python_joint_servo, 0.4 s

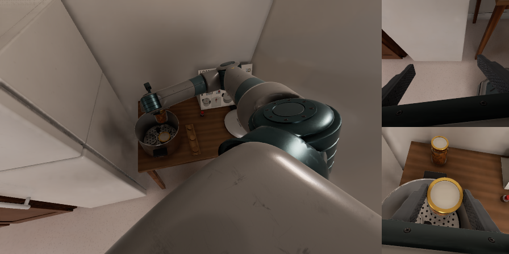R joints 59 45 -84 115 25 -95 -76, 630 -304 1025, 53 -35 -77, -55 -84 1, 72. L joints -28 -2 43 130 53 -83 124, 315 374 921, 61 -27 -75, -40 -92 0, 128. Torso joints 922. Base. Head -44 56. Camera 105 -51 1635, 40 -39 -83, -70 -71 0
right.servo_j([1.023, 0.779, -1.462, 2.012, 0.428, -1.659, -1.333])
right.gripper.move(0.072)
left.servo_j([-0.489, -0.043, 0.758, 2.270, 0.926, -1.451, 2.166])
left.gripper.move(0.128)
torso.move(0.922)
base.move(0.000, 0.000, 0.000)
head.move(-0.775, 0.974)

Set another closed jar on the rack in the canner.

right.servo_j([0.917, 0.737, -1.511, 1.872, 0.311, -1.533, -1.292])
right.gripper.move(0.062)
left.servo_j([-0.489, -0.043, 0.758, 2.269, 0.927, -1.450, 2.164])
